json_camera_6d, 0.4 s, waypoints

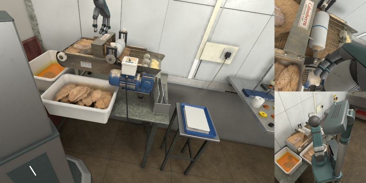R -188 -298 729, -29 92 26, 50 -8 86, 23, tips 16 29 124, 21 65 125, 4 69 125. Base. Camera 1465, 12 -79 -60
{"arm": {"position": [-0.188, -0.298, 0.729], "rotation": [-0.816, -0.381, 0.436, 0.499, -0.082, 0.863], "gripper": 0.023, "thumb": [0.016, 0.029, 0.124], "index": [0.021, 0.065, 0.125], "middle": [0.004, 0.069, 0.125]}, "base": [0.000, 0.000, 0.000]}

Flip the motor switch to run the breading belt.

{"arm": {"position": [-0.106, -0.222, 0.685], "rotation": [-0.693, -0.460, 0.555, 0.603, 0.052, 0.796], "gripper": 0.030, "thumb": [0.015, 0.024, 0.124], "index": [0.021, 0.070, 0.125], "middle": [0.004, 0.070, 0.126]}, "base": [0.000, 0.000, 0.000]}
